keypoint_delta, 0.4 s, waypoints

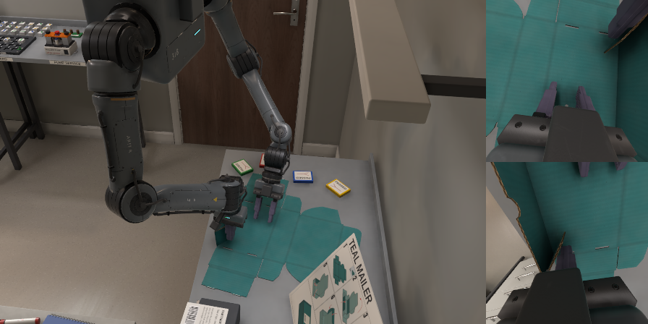R -34 1123 979, 0 100 2, 95 1 -31, 0. L 74 1148 1081, -19 81 -55, -94 0 33, 40. Base. Camera 1169, 0 64 77, 100 0 0

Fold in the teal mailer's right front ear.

R478499528500501495500501495 L499509499497502503506502500 B500500500
